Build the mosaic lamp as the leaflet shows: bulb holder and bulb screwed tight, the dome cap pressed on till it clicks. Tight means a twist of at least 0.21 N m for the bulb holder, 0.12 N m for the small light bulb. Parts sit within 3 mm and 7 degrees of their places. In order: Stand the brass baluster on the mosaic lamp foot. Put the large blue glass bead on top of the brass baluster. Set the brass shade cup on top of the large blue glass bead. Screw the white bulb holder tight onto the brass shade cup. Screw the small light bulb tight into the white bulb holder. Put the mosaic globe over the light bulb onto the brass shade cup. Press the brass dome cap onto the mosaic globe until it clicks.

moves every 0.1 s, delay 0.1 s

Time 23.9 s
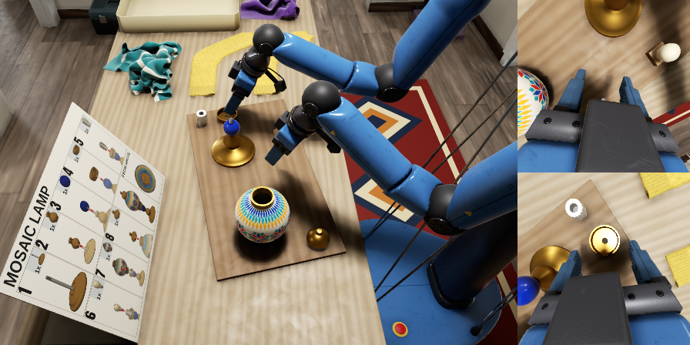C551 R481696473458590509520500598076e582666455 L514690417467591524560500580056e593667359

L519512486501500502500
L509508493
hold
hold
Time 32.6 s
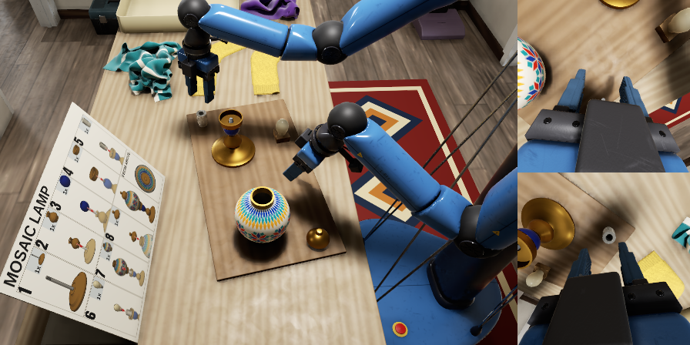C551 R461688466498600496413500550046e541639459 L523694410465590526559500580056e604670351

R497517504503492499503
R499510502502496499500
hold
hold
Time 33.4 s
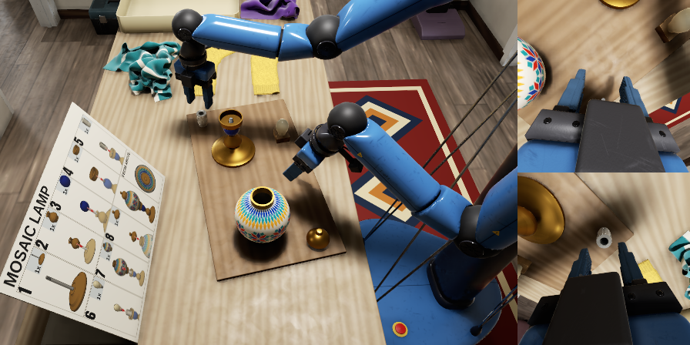C551 R460692467500600500408500540044e539637459 L523694410465590526559500580056e604670351

R500525500
R500530500
R499530500
R500526500
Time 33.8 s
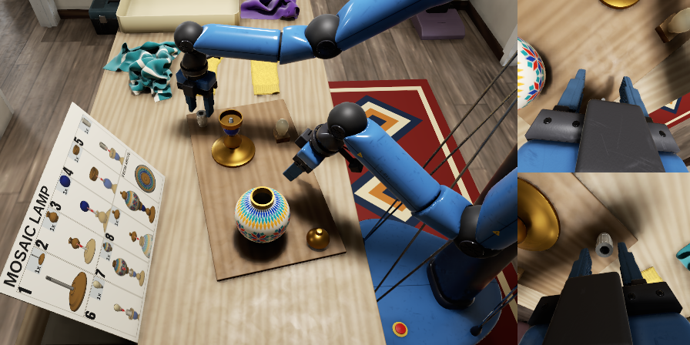C551 R460702467501600500408501540044e539636459 L523694410465590526559500580056e604670351

R500519500
R500511500
hold
R501504499
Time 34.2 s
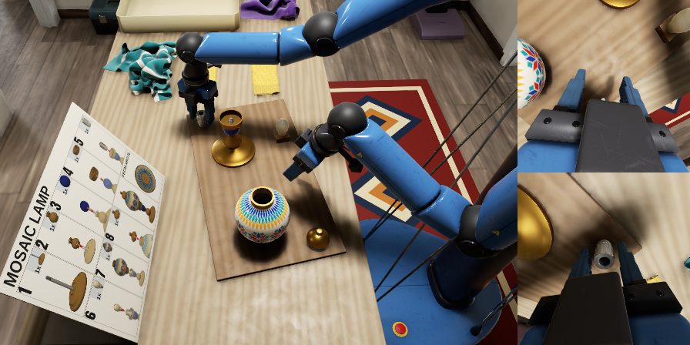C551 R460707467500600500408500540044e538635459 L523694410465590526559500580056e604670351

R501504499500500500460
R500504500500500500460
R500503500500500501460
R500504500500500501464
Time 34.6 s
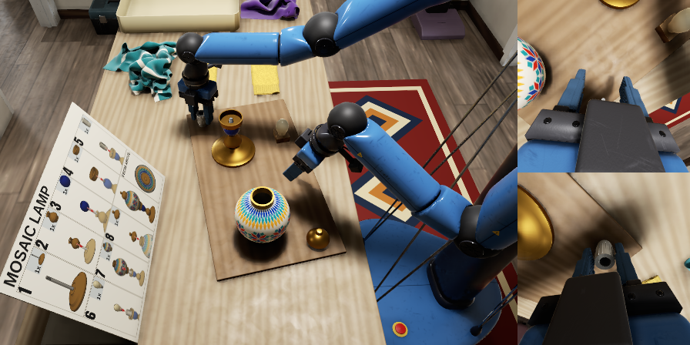C551 R460707467500600500408500540028e538635459 L523694410465590526559500580056e604670351

hold
R500504500
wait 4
R500503500 L500503500
R500499500e499494500 L500499500e500495500
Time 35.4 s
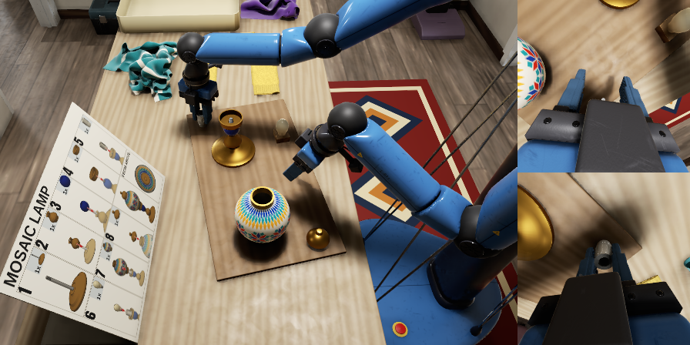C551 R460707467500600500408500540026e539636459 L523694410465590526559500580056e604670351

R500493500e499487500 L500493500e500489500
R500487500e499482500 L501487500e500483500
R501482500e500480500 L501483500e500480500
R501478500e500479500 L501479500e499478501
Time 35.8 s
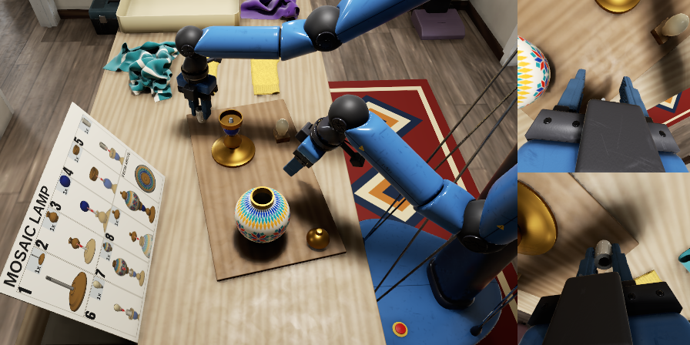C551 R460702467500600500408500540026e539631459 L523688410465590526559500580056e603666351

R501477500e500479500 L500477500e498478501
R500479500e500479500 L500479500e499479501
R500481500e499479500 L500481500e499479500
R500483500e499478500 L500483500e500479500
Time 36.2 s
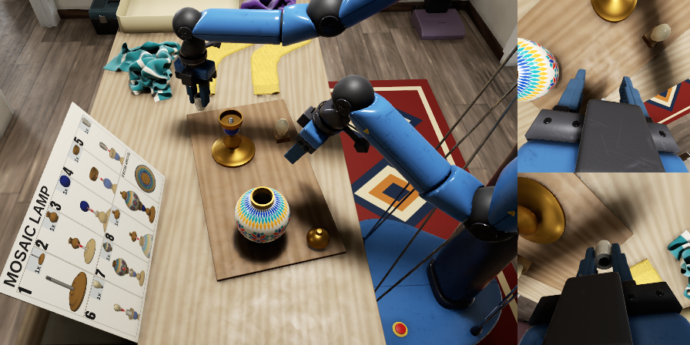C551 R460689467500600500408500540026e539620459 L523676410465590526559500580056e603653351

R500483500e499478500 L500483500e500479500
R501482500e499479500 L500483500e500479500
R501482500e500479500 L500483500e500479500
R500483500e499478500 L501483500e500479500
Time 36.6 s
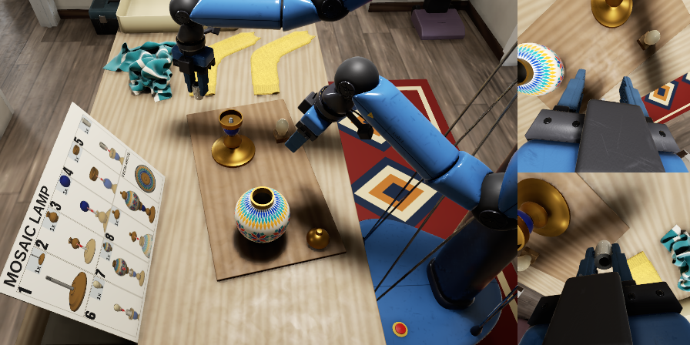C551 R460681467500600500408500540026e539613459 L523667411465590526559500580056e603646351

R500484500e499478500 L501484500e501480500
R500483500e499479500 L500483500e500480500
R501484500e499479500 L500484500e500480500
R501483500e500479500 L500483500e500479500
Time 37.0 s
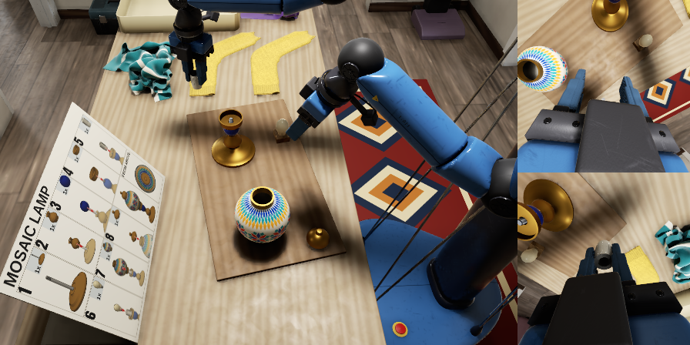C551 R460672467500600500408500540026e539603459 L523658411465590526559500580056e603637351

R501482500e499478500 L501482500e500479500
R500482500e499478500 L500482500e500479500
R500485500e498477500 L500486499e501480499
R500490500e498478500 L500491500e502481498
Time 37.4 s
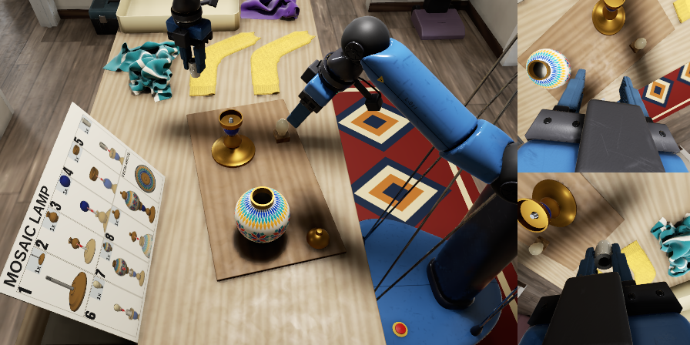C551 R460662467500600500408500540026e539594459 L523649411465590526559500580056e603627351

R500496500e499487500 L500496500e501489499
hold
hold
hold
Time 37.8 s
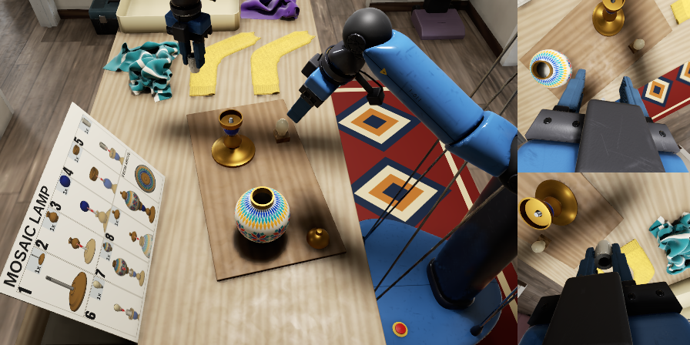C551 R460660467500600500408500540026e539588459 L523646410465590526559500580056e604622351

hold
hold
R504504496500493500500
R507506492500485500500
R510509488500478500500
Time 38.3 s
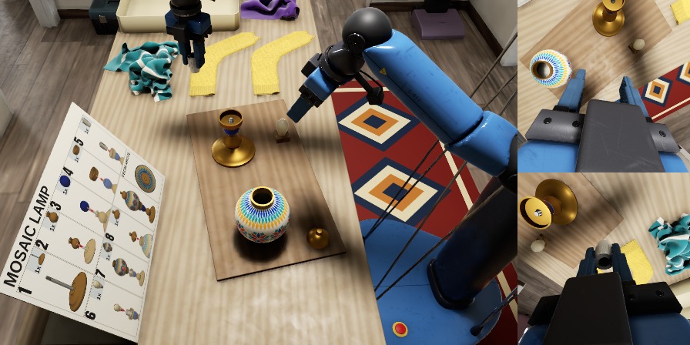C551 R461660466500600500406500533026e540590458 L523646410465590526559500580056e603622351

R513510485500472500500
R514510483500469500500
R514510484500468500500
R514511484500468500500
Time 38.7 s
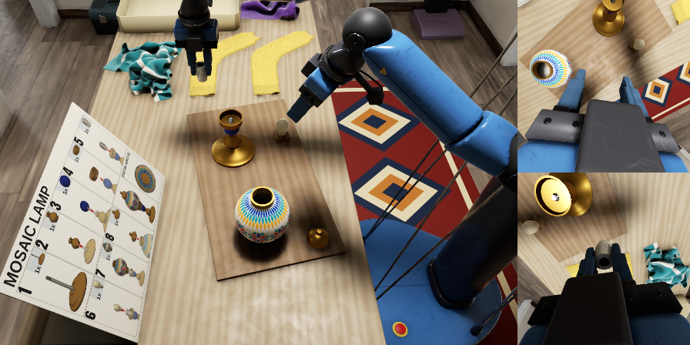C551 R466662460500600500400500497026e545596455 L523646410465590526559500580056e603622351

R514511483500468500500
R514511484500468500500
R514511484500468500500
R514511483500468499500
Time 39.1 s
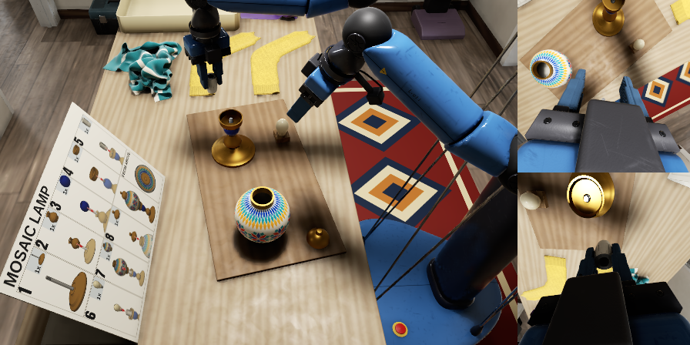C551 R472666453499600500414500449026e552602452 L523646410465590526559500580056e603622351

R514510483500468499500
R514510484500468500500
R513511485500469500500
R512511485500471500500
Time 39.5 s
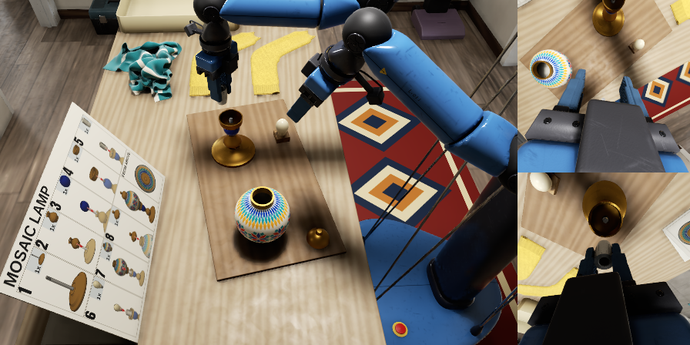C551 R478669446500600500449500414026e558607449 L523646410465590526559500580056e603622351

R511511488500475500500
R507513492499484500500
R504514495499492500500
R502511498500497500500
